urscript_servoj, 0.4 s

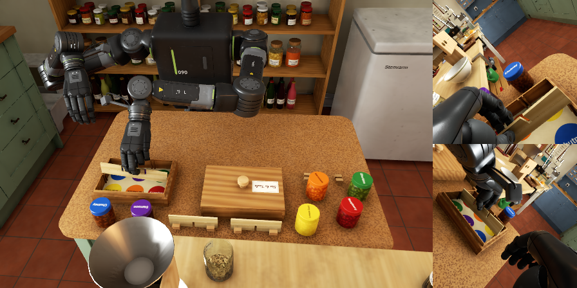R joints 56 66 -11 132 79 -90 27, 420 -271 997, 13 6 -99, 92 38 14, 60, tips 14 9 124, 21 84 125, 4 84 125, -13 85 122, -28 87 109. L joints 97 1 -80 84 41 -92 78, 576 -98 928, 15 1 -99, -99 -1 -15, 0, tips 17 -43 122, 25 -56 124, 5 -57 124, -10 -43 56, -22 -42 51. Torso joints 190. Base. Camera 1209 225 1590, -75 -10 -66, -11 99 -3
servoj([0.9705, 1.1567, -0.1937, 2.2953, 1.3828, -1.5713, 0.4794]) # right
rq_move(96) # right
set_thumb([0.014, 0.009, 0.124]) # right
set_index([0.021, 0.084, 0.125]) # right
set_middle([0.004, 0.084, 0.125]) # right
set_ring([-0.013, 0.085, 0.122]) # right
set_little([-0.028, 0.087, 0.109]) # right
servoj([1.6901, 0.0216, -1.3913, 1.4657, 0.7243, -1.6033, 1.3551]) # left
rq_move(255) # left
set_thumb([0.017, -0.043, 0.122]) # left
set_index([0.025, -0.056, 0.124]) # left
set_middle([0.005, -0.057, 0.124]) # left
set_ring([-0.010, -0.043, 0.056]) # left
set_little([-0.022, -0.042, 0.051]) # left
set_torso([0.190])
set_base([0.000, 0.000, 0.0000])

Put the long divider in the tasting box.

servoj([0.9701, 1.1568, -0.1937, 2.2944, 1.3827, -1.5709, 0.4785]) # right
rq_move(95) # right
set_thumb([0.015, 0.009, 0.124]) # right
set_index([0.021, 0.085, 0.125]) # right
set_ring([-0.013, 0.084, 0.122]) # right
servoj([1.6767, 0.0209, -1.4016, 1.4632, 0.7129, -1.5933, 1.3584]) # left
set_thumb([0.020, -0.065, 0.111]) # left
set_index([0.021, -0.040, 0.117]) # left
set_middle([0.005, -0.046, 0.119]) # left
